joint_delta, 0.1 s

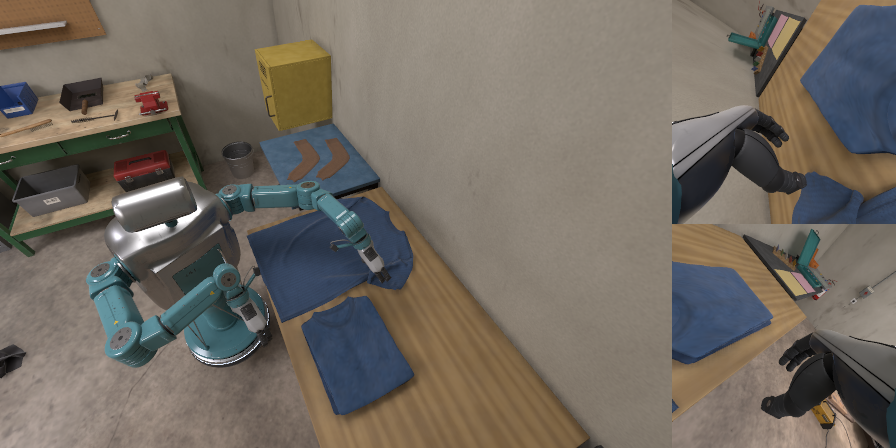R joints 113 13 -81 97 63 -102 90, 559 -20 978, -2 0 -100, 97 -22 -2, 55, tips 15 12 124, 22 81 125, 4 82 125. L joints 107 46 -75 67 66 -72 3, 707 385 980, 5 29 -96, -98 22 1, 55, tips 15 -12 125, 21 -82 125, 4 -82 125. Torso joints 181. Base. Camera 1012 -161 1924, -45 50 -75, 76 65 -2

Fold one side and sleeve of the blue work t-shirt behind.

R532444443482524514587501t500500500i500499500m500499500 L497511471468506561432501t500500500i500500500m500500500 B500500500
